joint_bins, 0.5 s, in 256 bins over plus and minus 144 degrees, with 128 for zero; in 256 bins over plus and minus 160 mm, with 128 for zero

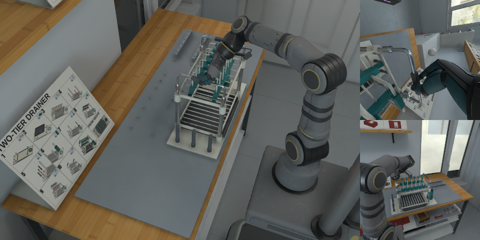R joints 48 -1 11 105 47 77 -152, 433 -111 308, 59 -8 -81, -1 99 -10, 4, tips 14 27 105, 13 50 105, 6 38 52. Torso joints 577. Base. Camera 161 790 1141, 24 -63 -74, -93 -36 0

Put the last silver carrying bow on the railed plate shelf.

128 128 128 129 128 127 127 0 128 128 128 128 128 128 128 128 128 128 128 128 128
